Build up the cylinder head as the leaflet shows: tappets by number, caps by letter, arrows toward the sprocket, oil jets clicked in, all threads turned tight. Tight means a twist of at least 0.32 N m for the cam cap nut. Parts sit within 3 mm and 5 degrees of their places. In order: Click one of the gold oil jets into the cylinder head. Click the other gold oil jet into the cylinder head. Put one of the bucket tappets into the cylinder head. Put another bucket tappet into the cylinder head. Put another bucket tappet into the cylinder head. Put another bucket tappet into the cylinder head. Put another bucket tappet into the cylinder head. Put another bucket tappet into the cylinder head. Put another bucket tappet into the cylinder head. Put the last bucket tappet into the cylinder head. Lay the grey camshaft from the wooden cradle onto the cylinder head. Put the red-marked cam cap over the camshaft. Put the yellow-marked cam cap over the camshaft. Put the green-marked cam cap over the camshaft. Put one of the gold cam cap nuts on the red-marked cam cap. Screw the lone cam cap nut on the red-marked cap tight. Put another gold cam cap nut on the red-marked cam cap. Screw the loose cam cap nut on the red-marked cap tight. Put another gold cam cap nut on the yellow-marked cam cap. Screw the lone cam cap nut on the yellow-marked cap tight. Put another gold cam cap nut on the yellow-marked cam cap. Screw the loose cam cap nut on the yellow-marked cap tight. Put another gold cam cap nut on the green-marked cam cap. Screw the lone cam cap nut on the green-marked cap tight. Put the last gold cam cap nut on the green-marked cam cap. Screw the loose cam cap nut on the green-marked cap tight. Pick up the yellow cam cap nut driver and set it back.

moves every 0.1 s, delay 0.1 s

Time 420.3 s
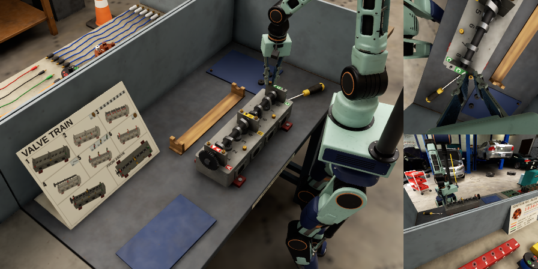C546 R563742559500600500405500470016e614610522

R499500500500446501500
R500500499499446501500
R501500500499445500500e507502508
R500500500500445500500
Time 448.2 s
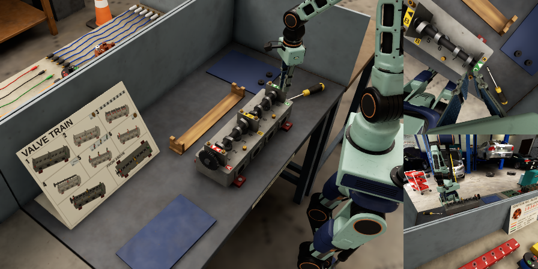C546 R575741550500600500455500589016e622613505

R500500499500445501500
R500500499500445501500e510502507
R500500500500445500500
R500500501500446500500
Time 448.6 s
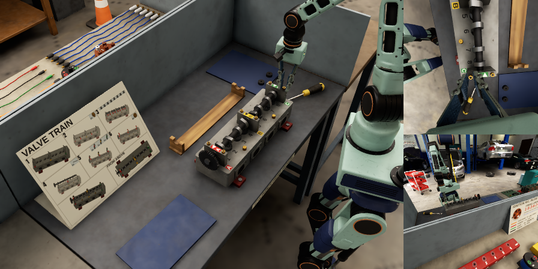C546 R575741550500600500403500526016e626614508

R499500500499445501500
R500500500499445501500e512504510
R501500500500446500500
R500500500500446500500e513505511
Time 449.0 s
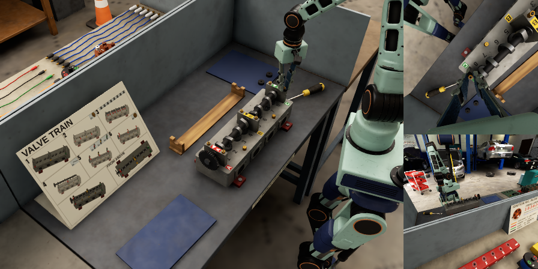C546 R575741550500600500416500446016e630615511

R499500499500445501500
R500500501500445501500
R501500500500446500500e517509516
R500500500500446500500
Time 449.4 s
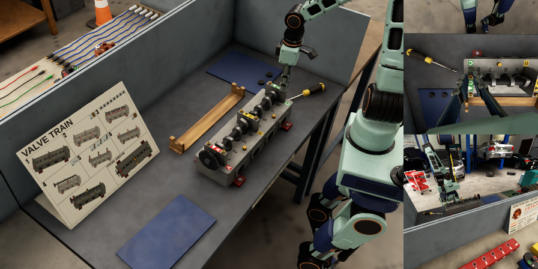C546 R575741550500600500485500401016e637618517

R500500501500446501500
R500500500500445501500
R500500500500445500500e520516520
R500500500500446500500
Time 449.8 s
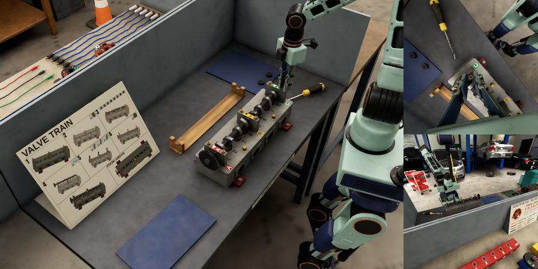C546 R575741550500600500563500422016e645624525

R500500500500445500500
R499500500500445501500
R499501500500446501500e518524521
R500501500500450500500
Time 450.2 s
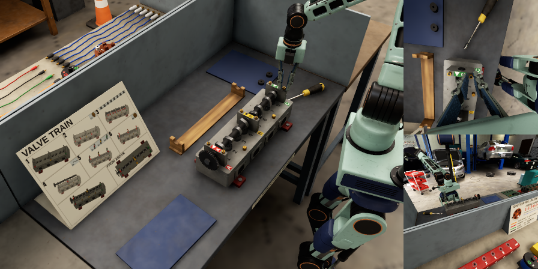C546 R575741550500600500600500495016e653633534

R500500500500469500500
R500500500500489500500
hold
R500500500500501500484
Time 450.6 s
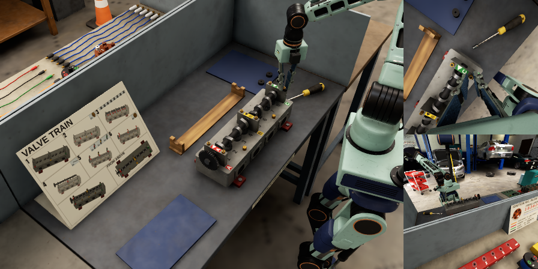C546 R575741550500600500597500524016e655636537

hold
R500501500
hold
hold
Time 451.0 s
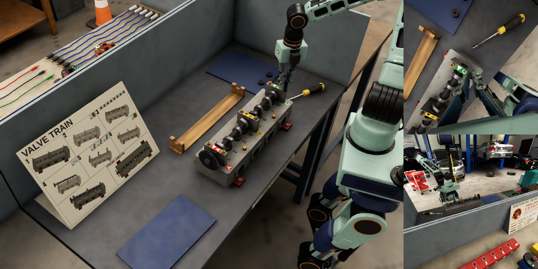C546 R575741550500600500597500523009e655636537

hold
R500501500500523500500
R500501500500546500500
R500501499500554499500e484480483
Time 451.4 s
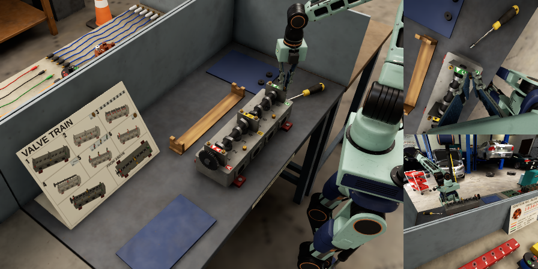C546 R575741550499600500599501488009e652632533

R499501499500555499500
R499501499500555499500
R499501500500555499500
R499501500500555499500e481484482
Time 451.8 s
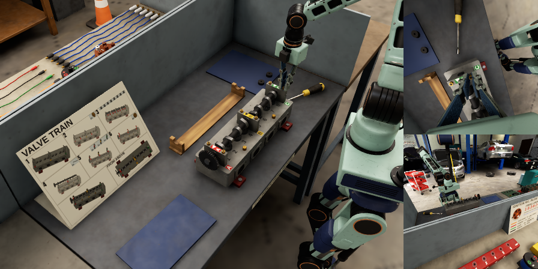C546 R575741550500600500558500419009e644623525

R499501500500556499500
R499501500500554499500
R499501500500555499500e482490485
R499501500501555499500
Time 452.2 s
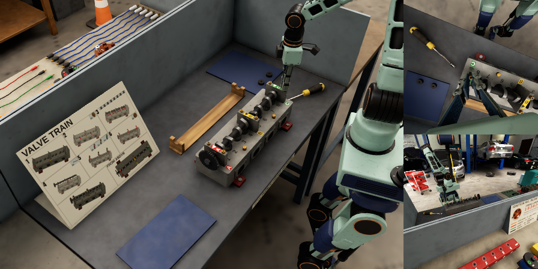C546 R575741550500600500477500403009e636618517

R499501500501554499500
R499501501500555500500e487494490
R499501501500554500500
R499501501500554499500
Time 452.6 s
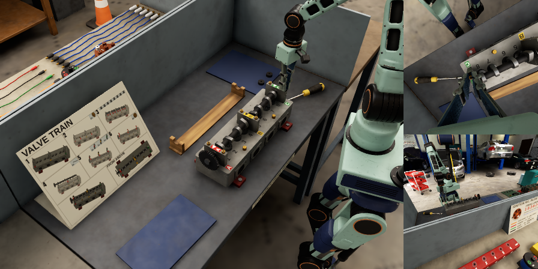C546 R575741550500600500413500451009e630615511

R499501501501554499500e489497492
R500501501501556499500
R500501501500555500500
R500501501500555499500
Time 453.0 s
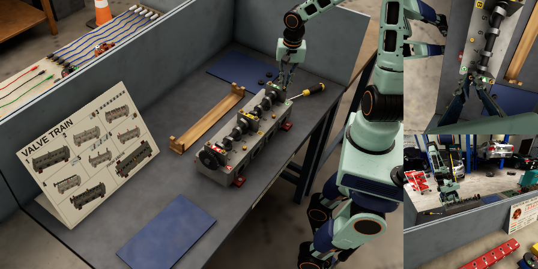C546 R575741550499600499409500542009e625613507

R500501501500554499500
R501501501501554499500e494499496
R501501501501553499500
R501501501500554499500
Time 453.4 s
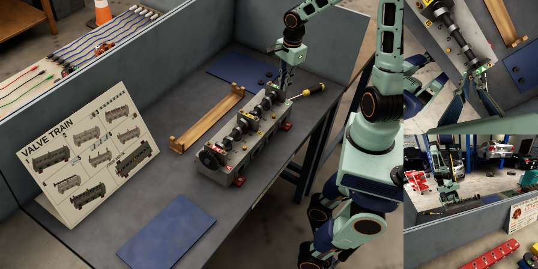C546 R575741550499600500460500592009e622613505

R501501501500555499500
R501501500500554499500
R501501500500549499510
R501501500500520499507e500501500
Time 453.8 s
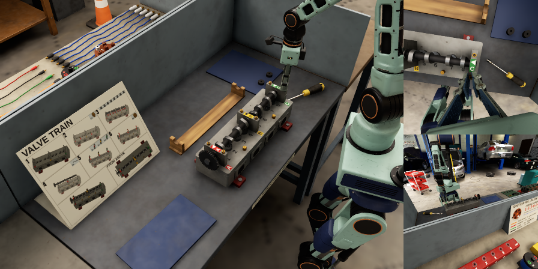C546 R575741550499600500538501593009e619612502

R501501500500488499500
R501500500500463500500
R500500500500450501500
R500500500500445501500
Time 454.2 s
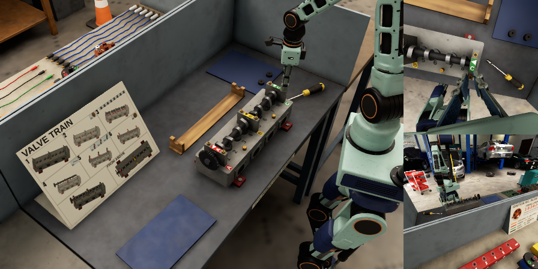C546 R575741550500600500494500600016e621613504

R500500500500446500500e507501506
R499500500500445500500
R500500500500446501500
R500500500500445501500
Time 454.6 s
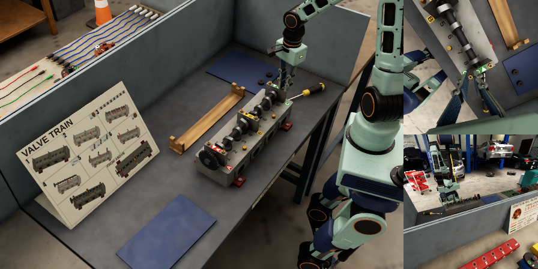C546 R575741550500600500422500563016e624613506

R500500500500446500500e510503509
R499500500499446500500
R500500500499445501500
R500500499500445501500
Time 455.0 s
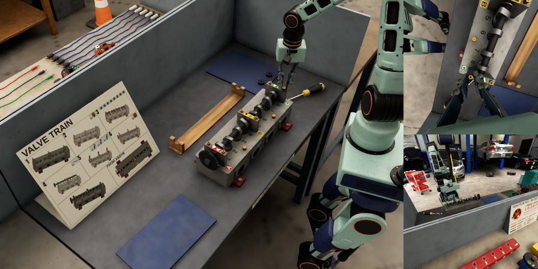C546 R575741550500600500401500485016e628614510

R500500500500445501500e512504510
R500500500500445500500
R500500501500445500500
R500500500500445501500e516508514
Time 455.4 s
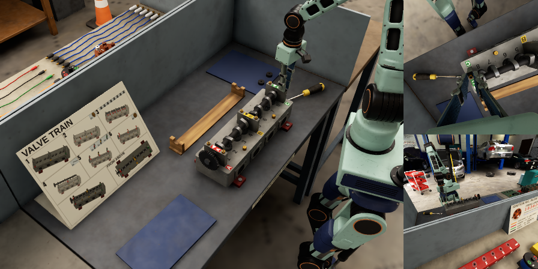C546 R575741550500600500446500416016e633616514

R500500500500445501500
R501500500500445500500
R499500500500445500500e518512518
R499500500500446500500
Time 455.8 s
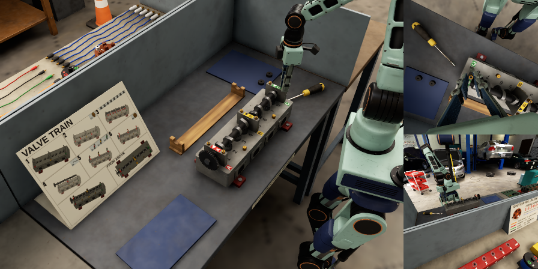C546 R575741550500600500526500404016e640620521

R501500500500446501500
R500500500500445501500e520518520
R500500500500446500500
R500501500500445500500
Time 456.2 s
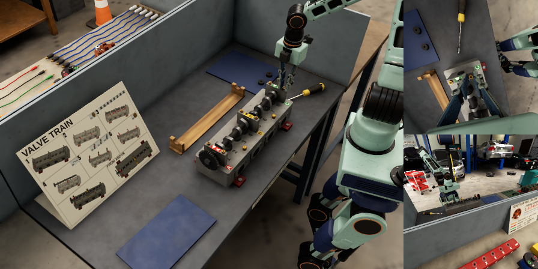C546 R575741550500600500589500454016e649628530

R500501500500449500500
R500500500500469500500e510515512
hold
R500500500500499500500
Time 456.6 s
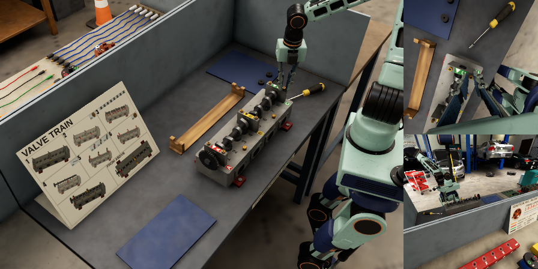C546 R575741550500600500600500502016e653634535

R500500499500500500484
hold
R500501500
hold
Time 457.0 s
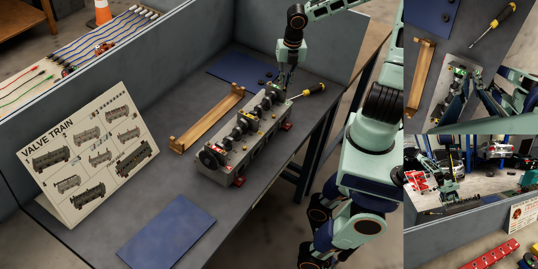C546 R575741550500600500600500503010e653634535

hold
hold
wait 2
R500501500500524500500
R500501500500547500500
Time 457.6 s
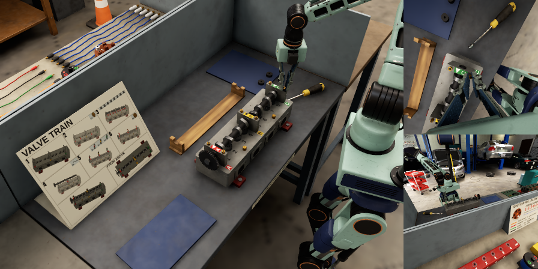C546 R575741550500600500600500497009e652632533

R500501500500554499500
R499501500500554499500e481482483
R499501500500554499500
R499501500500555499500
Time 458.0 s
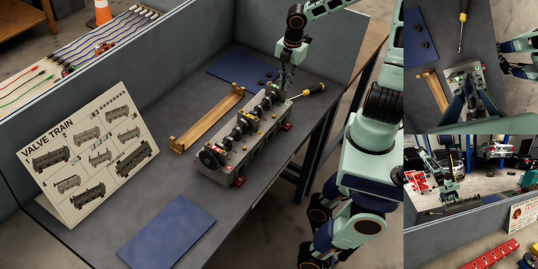C546 R575741550500600500566500425009e644623525

R499501500500554499500
R499501500500555499500e482488484
R499501500500555499500
R499501500500555499500
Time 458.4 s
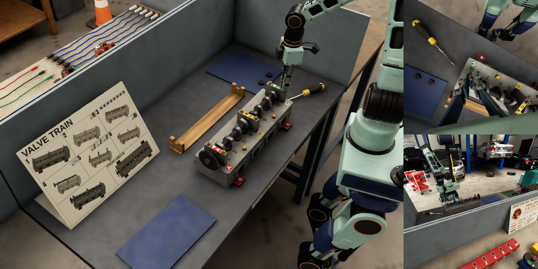C546 R575741550500600500489500401009e636618517

R499501500501556499500e485493487
R499501500501554499500
R500501501500554500500
R500501501500555500500
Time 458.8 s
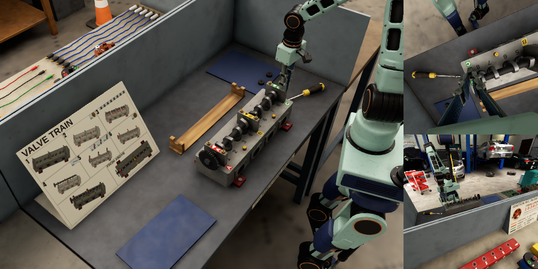C546 R575741550500600500419500442009e630615511

R500501501500555499500
R500501501500555499500e491498494
R500501501501555499500
R500501501501554499500
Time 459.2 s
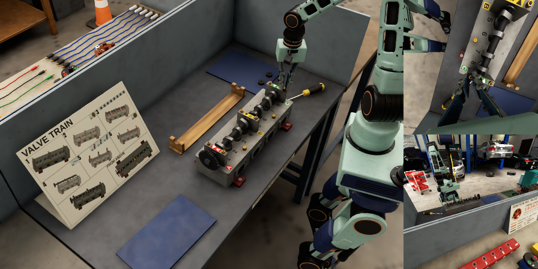C546 R575741550500600500405500532009e625614508

R500501501500555499500
R500501501500555499500e494499496
R501501501500555499500
R501501501500555499500
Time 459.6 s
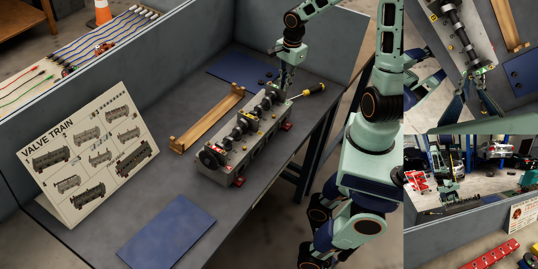C546 R575741550500600500451500587009e622613505

R501501500501555499500
R501501500501549499510
R501501500500520499507
R500501500500487499500e503501505
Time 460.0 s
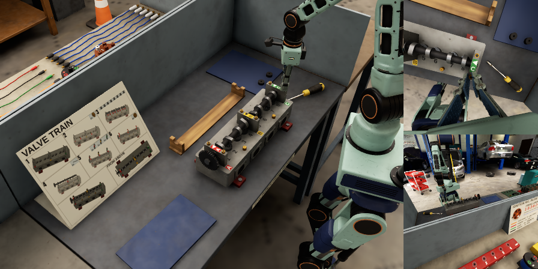C546 R575741550499600500522500598014e620613503

R500500500500463500500
R500500500500451501500
R500500500500446501500
R500500500500445500500
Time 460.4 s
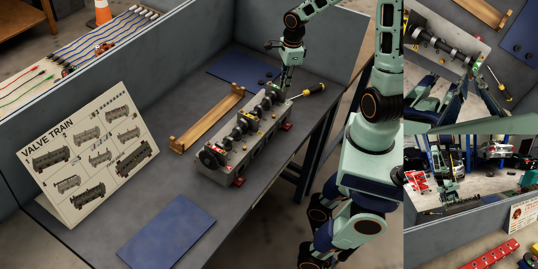C546 R575742550500600500464500593016e622613505

R500500500500445500500e508502507
R500500500500445500500
R500500500499445501500
R500500500499446501500
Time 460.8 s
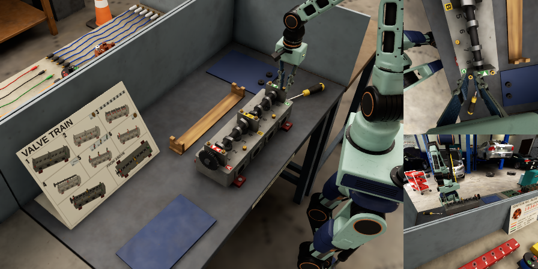C546 R575742550500600500403500525016e625614508

R500500501500446501500e511503509
R500500500500445500500
R500500500500446500500
R499500500500446501500e513505511
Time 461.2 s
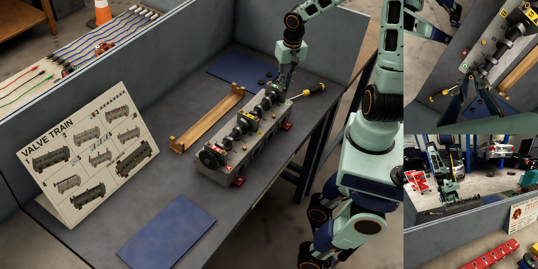C546 R575742550500600500411500454016e630615511

R500500499500445501500
R501500500500445500500
R500500500500445500500e516509515
R499500500500445500500
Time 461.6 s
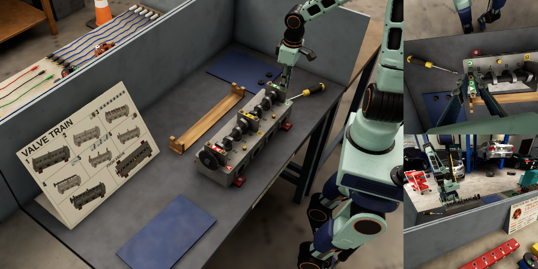C546 R575741550500600500474501403016e636618517

R500500501500445501500
R500500500499446501500e520514518
R500500500500446500500
R500500500500446500500e519517520
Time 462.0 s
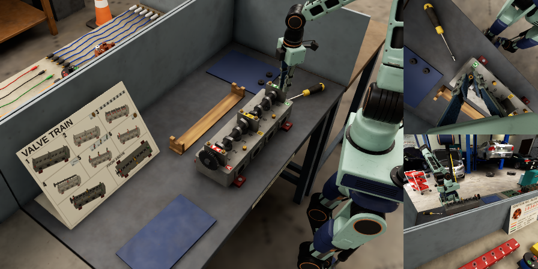C546 R575741550500600500555500416016e644623525

R500500499500445500500
R500501501500446501500
R500501500500446501500
R500500500500449500500e516523519
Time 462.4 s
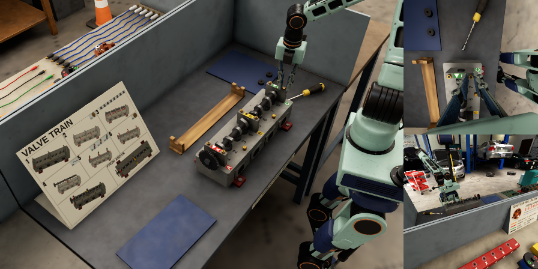C546 R575742550500600500599500485016e652632534

R500500500500469500500
hold
R500500500500499500500
R500500500500500500484
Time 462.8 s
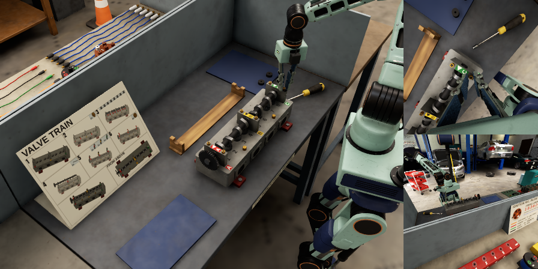C546 R575742550500600500597500523016e655636537

hold
hold
hold
hold
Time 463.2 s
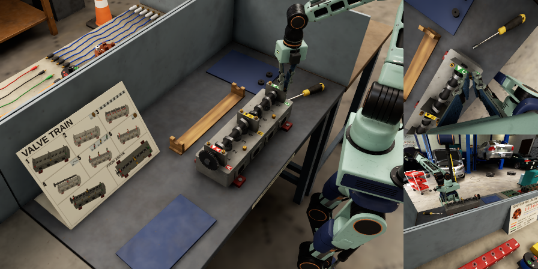C546 R575742550500600500597500523010e655636537

hold
R500500499
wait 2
R500500499500523500500
R500500499500547499500
